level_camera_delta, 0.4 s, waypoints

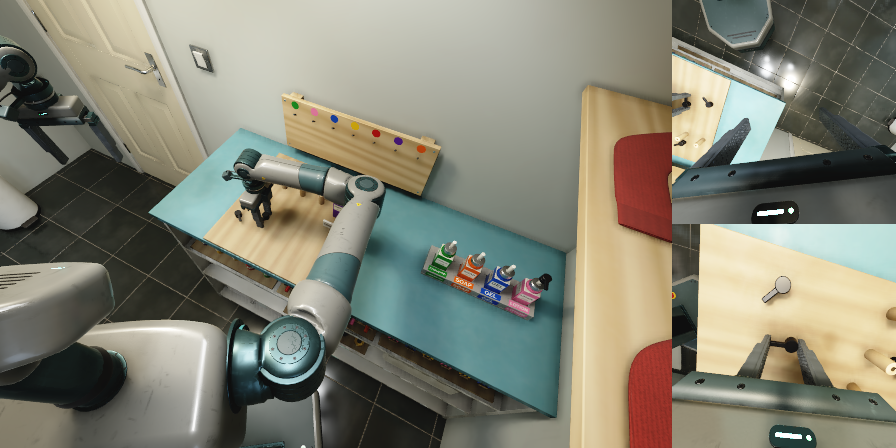R -219 870 615, 0 100 0, 34 0 94, 49. L -637 587 602, 0 100 0, -99 0 -11, 128. Base. Camera 894, 3 82 57, 100 -4 0

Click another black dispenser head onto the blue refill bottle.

R526467481501501501490 L500500500500500500500 B500500500
